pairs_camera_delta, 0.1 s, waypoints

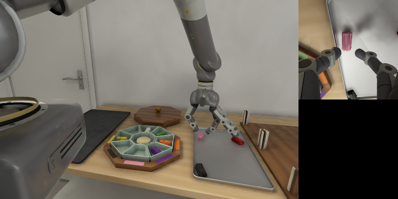R 227 123 706, 3 95 30, 91 10 -41, 29, tips 0 -27 176, 30 123 159, 0 25 178, -30 125 157. Base. Camera 1193, -2 -96 -27

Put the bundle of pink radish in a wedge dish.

position x=+2 y=+20 z=+5 rotation rx=+0.0 ry=-0.6 rz=-0.2 grip=+1 thumb thumb_x=+0 thumb_y=+0 thumb_z=+0 index index_x=+0 index_y=+2 index_z=-2 middle middle_x=+0 middle_y=+0 middle_z=+0 ring ring_x=+0 ring_y=+0 ring_z=+0 | base forward=+1 left=+0 turn_left=+0.0
